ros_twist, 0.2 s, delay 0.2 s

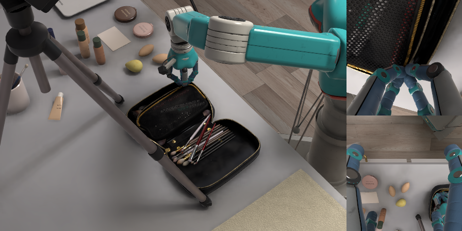R 477 -77 248, 0 0 -100, 0 100 0, 126, tips 0 -73 123, 72 0 123, 0 72 123, -72 0 123. L 496 159 50, -1 7 -100, 95 33 1, 5, tips 0 11 122, 4 0 123, 0 -8 123, -7 0 122. Camera 261 1191 1175, 16 -62 -77, -98 -20 -5

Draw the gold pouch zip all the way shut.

right_twist: {linear: {x: 0.000, y: 0.000, z: 0.000}, angular: {x: 0.00, y: 0.00, z: 0.00}}
right_gripper: {position: 0.126}
right_thumb: {thumb_x: 0.000, thumb_y: 0.000, thumb_z: 0.000}
right_index: {index_x: 0.000, index_y: 0.000, index_z: 0.000}
right_middle: {middle_x: 0.000, middle_y: 0.000, middle_z: 0.000}
right_ring: {ring_x: 0.000, ring_y: 0.000, ring_z: 0.000}
left_twist: {linear: {x: -0.015, y: -0.010, z: 0.000}, angular: {x: 0.00, y: -0.02, z: -0.72}}
left_gripper: {position: 0.000}
left_thumb: {thumb_x: 0.000, thumb_y: 0.000, thumb_z: 0.000}
left_index: {index_x: 0.000, index_y: 0.000, index_z: 0.000}
left_middle: {middle_x: 0.000, middle_y: 0.000, middle_z: 0.000}
left_ring: {ring_x: 0.000, ring_y: 0.000, ring_z: 0.000}
